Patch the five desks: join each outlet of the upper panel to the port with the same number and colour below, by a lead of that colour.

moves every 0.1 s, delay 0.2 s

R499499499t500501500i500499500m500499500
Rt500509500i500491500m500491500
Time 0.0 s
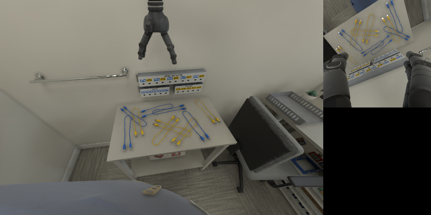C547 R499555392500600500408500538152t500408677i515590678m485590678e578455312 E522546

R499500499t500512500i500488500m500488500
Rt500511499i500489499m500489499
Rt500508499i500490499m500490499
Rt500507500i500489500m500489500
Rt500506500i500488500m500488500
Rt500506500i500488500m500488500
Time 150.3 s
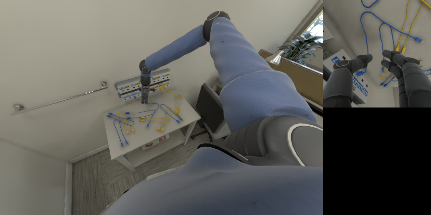C552 R471685421486599507513508401024t500476676i515523678m485522678e577543399 E473551

R547509484500462497500
R545506486500462497500
R547510484500462497500e532508491
R546508484501462497500
R548509484501462497500
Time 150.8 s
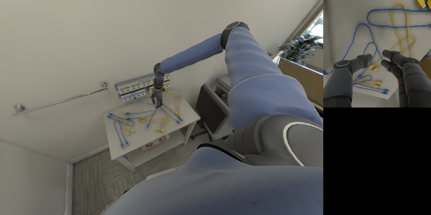C552 R496692414489599497574506433024t500476676i515523678m485522678e596548395 E473551

R546507485502462498500e537519486
R547508485502462498500e542526483
R548509484502462498500e537514483
R546508484503462499500e537510481
R544508484503462499500e537510480
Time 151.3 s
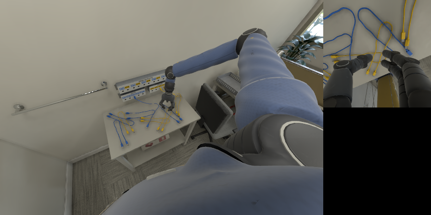C552 R521696406496600495600504497023t500476676i515523678m485522678e615553387 E473551

R538507487503462499500e530504483
R530506489503464499500e521501487
R522505491502470500500e515498490
R518506493501477500500e514501491
R519509494501487500500
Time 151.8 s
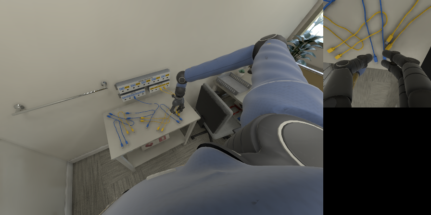C552 R542701400500600499580501560023t500476676i515523678m485522678e630555379 E473551

R522515492
R517518493
R507519496
R502513498e500512499
hold
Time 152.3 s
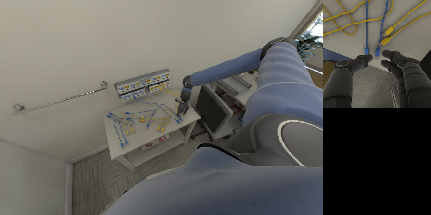C552 R551709397500600500569500572023t500476676i515523678m485522678e634558376 E473551

hold
hold
hold
hold
R501507499t500501500i500498500m500498500
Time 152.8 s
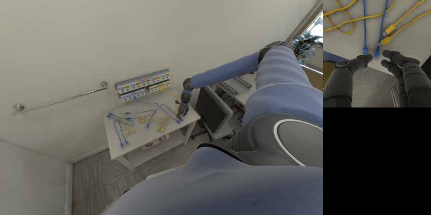C552 R551711397500600500569500572023t500476676i515523678m485522678e635560375 E473551

R502516499500499500500t500504499i500496499m500496499
R502519498t500501500i500499500m500499500
R501516498t500504499i500497499m500497499
R500514498t500499500i500500501m500501500
R500513498
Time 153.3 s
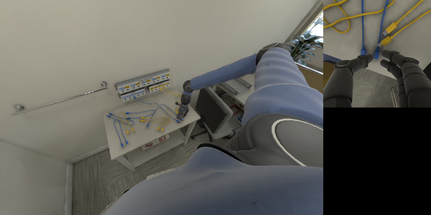C552 R552718397500600499569500573019t500478676i515521678m485520678e633563376 E473551

R500507499t500498501i500501500
hold
Rt500501500i500499500m500499500
Rt500504499i500496499m500497499
Rt500507497i500494498m500494498
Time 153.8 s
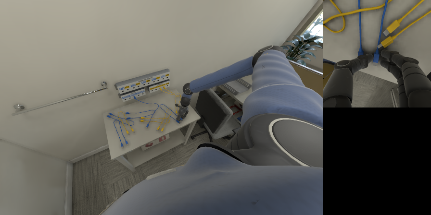C551 R552722398500600500569500573019t500478676i515520677m485520677e632565377 E473551

Rt500507498
Ri500496499
Rm500497500
hold
Rt500504499
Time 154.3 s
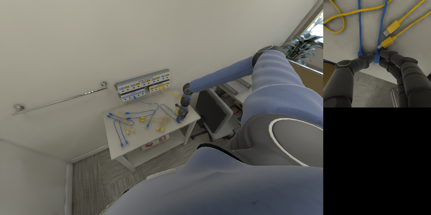C552 R552722397500600500569500573011t500482675i515516676m485517676e632565377 E473551

hold
hold
R500500498
R500499498
hold
hold
Rt500505499i500495499m500496499
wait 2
R500499498
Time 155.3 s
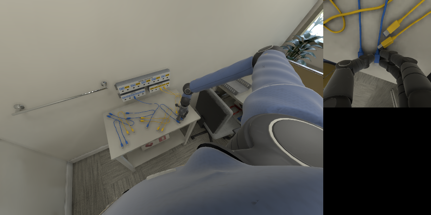C552 R552722397500600500569500573010t500483675i515516677m485516677e632565377 E473551

R500498498
R500494498
R500489498
R499485499t500503499i500497500m500497500
R499485499
R499490499i500496499
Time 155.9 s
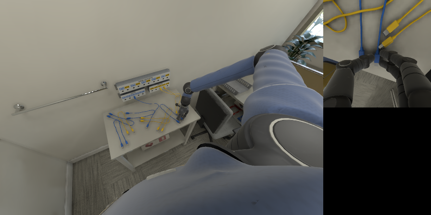C552 R552719397500600500569500573011t500482676i515516677m485516677e634563376 E473551

Rt500504499
hold
hold
hold
hold
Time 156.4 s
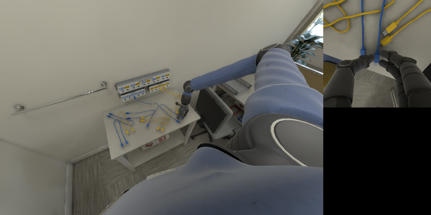C552 R552717397500600500569500573011t500482676i515516678m485516678e634562375 E473551

hold
hold
hold
R500493499t500506498i500494498m500495498
R500488499t500510496i500491497m500492497e503492499
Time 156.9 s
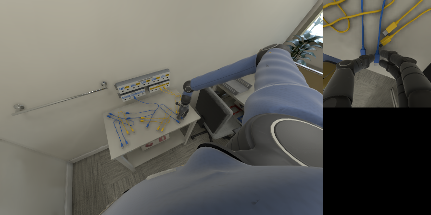C552 R552717397500600500569500573011t500482676i515516678m485516678e634562375 E473551

R500482499t500511496e506491497
R499477499i500491497m500492497e506492496
R498469500e510489494
R495462503500501500500e508486495
R492466506500509499500t500511496i500490497m500491497e502487500
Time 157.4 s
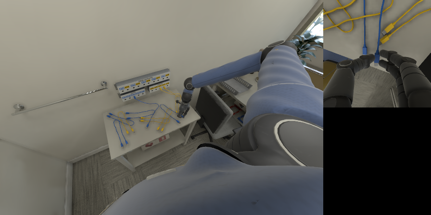C552 R552707397500600500569500573009t500483676i515515678m485515677e638558373 E473551

R489474507499518499500t500513495i500489496m500490497
R485480511498528498500t500514494i500487495m500489496
R483483513497535498500t500515493m500488495
R481484515497539499500
R480484516498540499500e484498511
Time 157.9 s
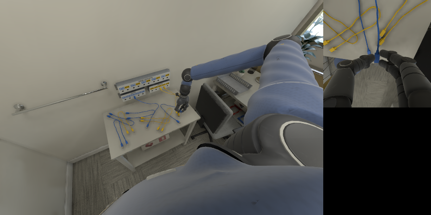C552 R546693402501600498591500542009t500483676i515515678m485515677e635553376 E473551

R479483516498540499500e483497512
R477483516498539500500e486498509
R477484516497539500500e487501508
R476484517497540500500e486500508
R474486517498540501500
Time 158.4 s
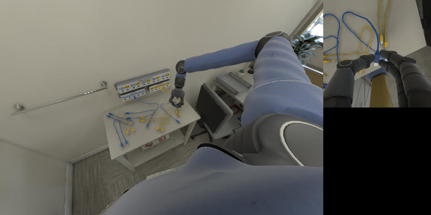C552 R535685411498600493595500470009t500483676i515515678m485515677e627552381 E473551

R471486518499539501500
R467487519500540501500
R462486522500540500500
R459488522500539500500e470503516
R457489522500540500500e467502516
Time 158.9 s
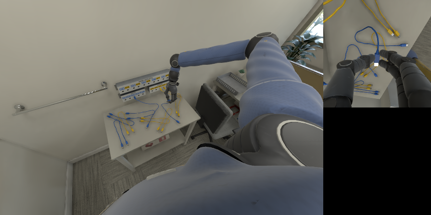C552 R518679422492600495551500414009t500483676i515515678m485515677e618555386 E473551

R457490521501540500500
R457492519501540500500
R459497515500540500500
R458499513500540499500e460510513
R453505510500539499500e451513514
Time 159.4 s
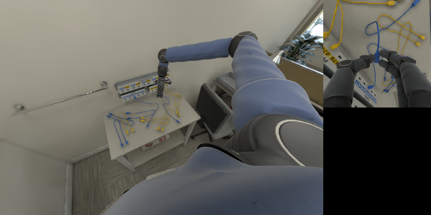C552 R496675433490600501480499402009t500483676i515515678m485515677e600556393 E473551

R447510508500539498500e444516513
R451515503499539498500e446518510
R458519499499536499500
R468517500500528499500
R476516503500518500500i500486494m500489496
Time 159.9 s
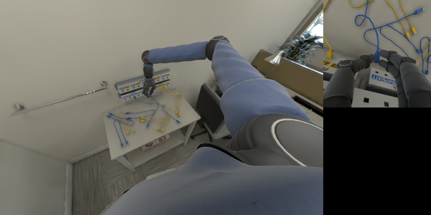C552 R472682437496600504421499439009t500483676i515515678m485515677e574564399 E473551

R481516510500509500500
R485517515
R488514516501500500500t500512495i500488495m500490496
R491508514t500514495i500487495m500489496
R495503508t500515494
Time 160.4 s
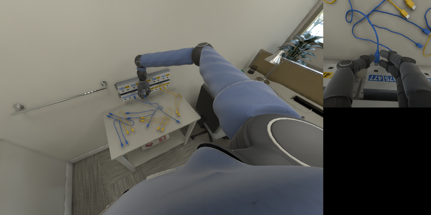C552 R462691443497600504412499453009t500483676i515515678m485515677e560571399 E473551

Rt500510496i500490496m500493497
hold
hold
R499498500501500501500
R498499502
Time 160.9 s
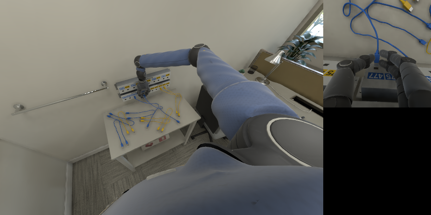C552 R461692446497600505412499453009t500483676i515515678m485515677e558571399 E473551

R497499503
R496498504
R496498505501499500500
R497498505501498500500
R498498505500496500500
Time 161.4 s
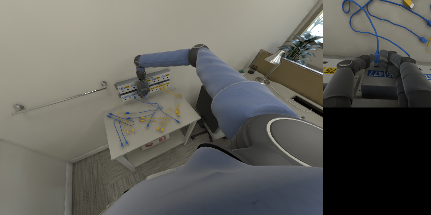C552 R460692448496600506412499452009t500483676i515515678m485515677e556572399 E473551

R498498506500494500500t500512495i500489495m500491497
R498498505t500513494i500488495m500490496
Rt500515494i500487495m500488496
hold
hold
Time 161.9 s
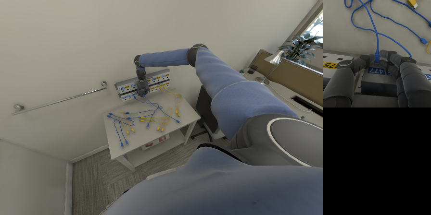C552 R459692450495600506415499447009t500483676i515515677m485515677e555571400 E473551

Rt500507497i500493498m500494498
Rt500500499i500499500m500500499
Rt500498500i500501500m500502500
Rt500498500i500503500m500503500
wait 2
R499498501
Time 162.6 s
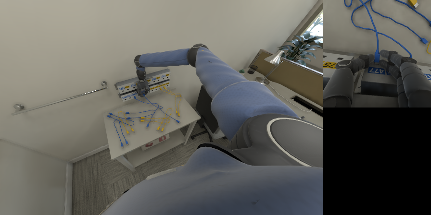C552 R459692450495600507415499447014t500481676i515518678m485517677e556571400 E473551

R499498499
R500498497500497499500
R502499494502492499500m500502501e500496501
R504500492504488499500
R505500491505485499500m500501500
R507500490505484499500t500499500i500501500
R506501490506484500500
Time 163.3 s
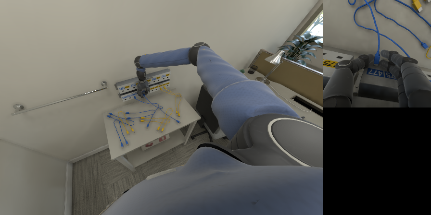C552 R461693448495599510423503436015t500480676i515518678m485519678e560569399 E473551

R506501490506484500500m500501500
R505501491505486501500t500499500i500501500
R503500493503490501500
hold
Ri500501500
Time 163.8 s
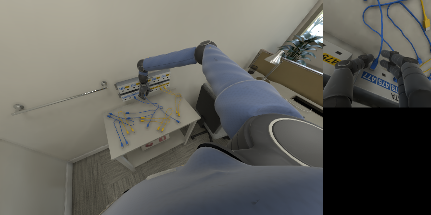C552 R464694444491598518443510418017t500479676i515520678m485520678e568568399 E473551

R499499498500500500500t500499501
hold
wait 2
R500499499t500506499i500495500m500496500
R501500499t500506499
Rt500505500
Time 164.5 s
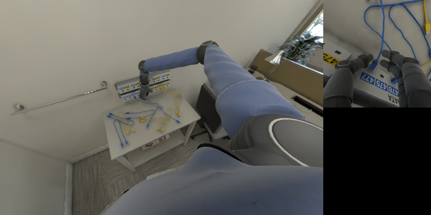C552 R464694444491598518445510417019t500478677i515521678m485520678e568568399 E473551

Rt500504500i500495500m500496500
Rt500504500i500495500m500496500
R499498498t500505500i500495500m500496500
R497496499t500504500i500494499m500496500
R494495500t500499500i500494499m500496500
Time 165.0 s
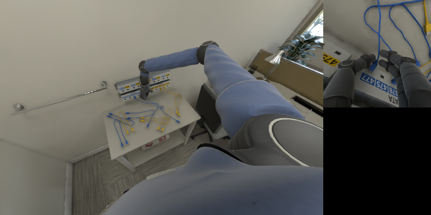C552 R464695444491598518445510417005t500486676i515515678m485514678e568568399 E473551

R493495503i500494500m500496501
R494497506i500494500m500501500
R495497509i500493499
R495498510i500492499
R494497510t500513494i500488494m500484494
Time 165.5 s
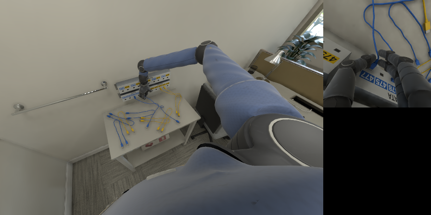C552 R462694445491598518445510417004t500485677i515511680m485514679e565568400 E473551

R494497510t500526486i500478488m500473488e490497501
R495497507t500535479i500471482m500465483e492497501
R495498503i500474485e495502500
R495498502
R495499502
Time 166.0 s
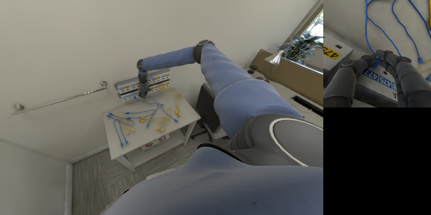C552 R461694449491598518445510417000t500488675i515503676m485515679e563567400 E473551

hold
hold
hold
hold
hold
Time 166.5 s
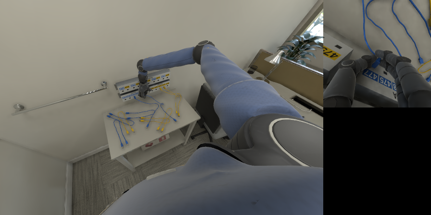C552 R460695449491598518445510417000t500488675i515503676m485514679e562568400 E473551

hold
hold
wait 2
R494499504
R493499505
R492500505
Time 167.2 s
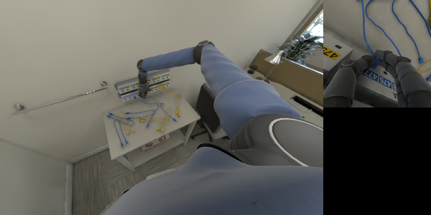C552 R460695449491598518445510417000t500488675i515503676m485514679e562568400 E473551

hold
hold
R496499501t500529483i500480489m500470485
R499496499t500514492i500495496m500485492
R501490497t500495500i500513501m500502498
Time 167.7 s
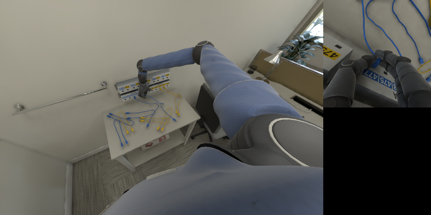C551 R460695449491598518445510417000t500488675i515503676m485514679e562568401 E473551

R502482494t500488501i500519502m500508499
R504473488t500487502i500519503m500508500
R507469482i500517502m500507500
R513475473500499500500t500497501i500506501m500503501
R517485467500496499500i500499500e522491498
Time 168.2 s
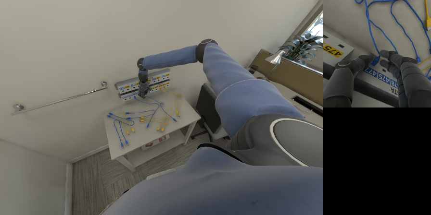C552 R463687445491598519445510417022t500476676i515522678m485522678e569563399 E473551

R519496465498484499500t500501500m500499500e524493497
R519504465497472498500
R524510459496465497500
R526512454497464497500
R528513450497464497500e525501494
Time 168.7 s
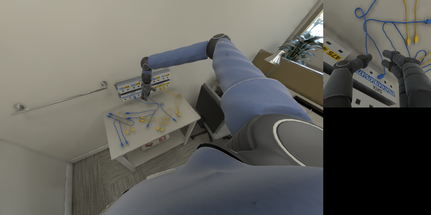C552 R472684428488598514471510405025t500475677i515523678m485523678e583560398 E473551

R528513449497463496500e521498495
R528513449498463496500e515498496
R528514449499463496500
R528514449499464496500
R528513449499464495500
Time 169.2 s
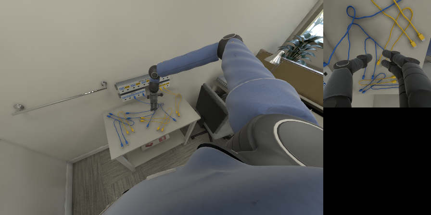C552 R487692402490599502538506408025t500475677i515523678m485523678e593559395 E473551

R527513452500463495500e504500499
R524512457501463496500
R518510466501467496500
R513510473501472497500
R511512478501483498500
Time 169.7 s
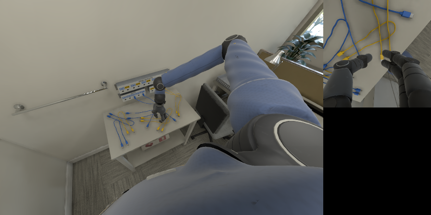C552 R501700378497600499587502451025t500475677i515523678m485523678e595561395 E473551

R512517478e501512498
R508521484e503513499
R504521491e501513499
R501513496
hold
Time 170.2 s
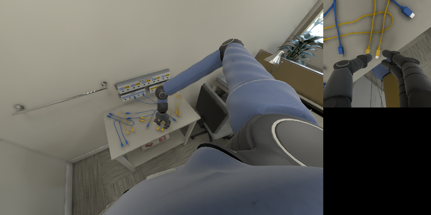C552 R506709368500600500595500470025t500475677i515523678m485523678e594566395 E473551

hold
hold
hold
R500508498501501500500t500501500
R500517497502502500500t500504498i500497499m500497499
R500519497t500502500i500498500m500498500
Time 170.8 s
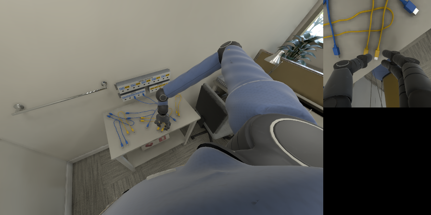C552 R507711368500600500595500470025t500475677i515523678m485523678e593567395 E473551

R500516497t500503499i500498499m500498499
R500514498t500505499i500496499m500496499
R500512498t500499500i500501500m500501500
R500507498t500502500i500499500m500499500
Rt500498501i500501501m500501501
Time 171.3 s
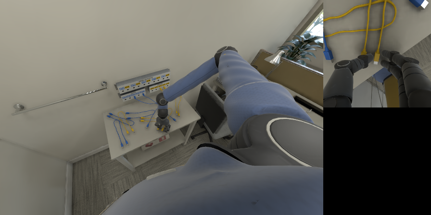C552 R507721367500600501595500468016t500480676i515519677m485519677e592574394 E473551

R500501499t500497501i500501501
Rt500496501m500501501
Rt500501501i500498501m500498501
Rt500503501i500497501m500497501
R500501499501500499500i500496501
R500502499t500505500i500495500m500495500
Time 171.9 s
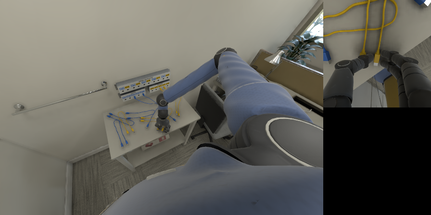C552 R507722368500600501595500468015t500480676i515519678m485518678e592574395 E473551

Rt500505500i500494500m500495500
Rt500500499i500500499m500498500
Rt500503499i500497499m500498499
Rt500507497i500495498m500496498
Rt500510497i500493498m500495498
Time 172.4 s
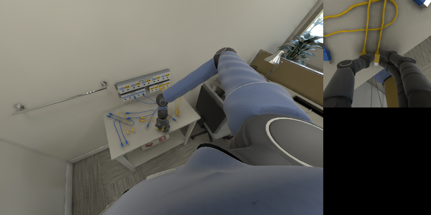C552 R507722368500600502595500468012t500481677i515516678m485515678e591574395 E473551

hold
Rm500495498
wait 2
R501497499t500513495i500489496m500491497
R501491499t500516493i500487495m500488496
R499484499500500500500t500514494i500488495m500490496
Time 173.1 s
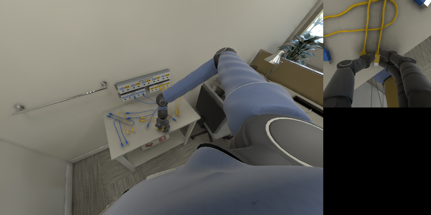C552 R507722368501600502595500468010t500483676i515516678m485515678e591574395 E473551

R499479499t500511496i500490496m500492497e503485501
R500471500
R500463502500501500500
R502464506499506500500t500512495i500489496m500491497
R504468512498512500500t500514494i500488495m500490496
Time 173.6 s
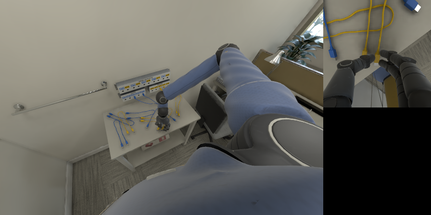C552 R507711368500600502595500468009t500483676i515516678m485515678e594566395 E473551

R506470520497523500500t500516493i500487495m500488495
R508471526497532501500t500514494i500488495m500489496e528483491
R508471530497537502500t500512495i500489496m500491496
R509471532497537503500t500513494i500488495m500490496
R509471535498537503500t500515494i500487495m500488496
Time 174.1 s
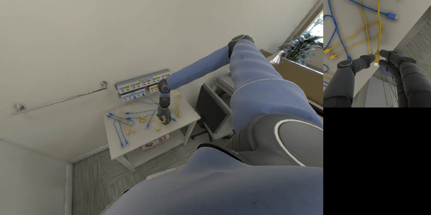C552 R510695378498600498576500435009t500484676i515516678m485515678e607556391 E473551

R509474539498538503500t500516493i500486494m500488495
R506476545499538503500e520491490
R504477551500537502500e512490495
R501480556500536500500e501494500
R500484559500536500500e495497504
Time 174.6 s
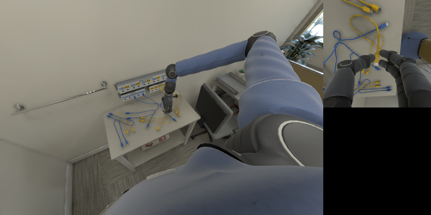C552 R514681400491600499516500401008t500484676i515515678m485514678e620551385 E473551

R497488560500536500500
R493493559501537499500
R486501557501536498500
R479508555501534498500
R473516546501533498500e451512519
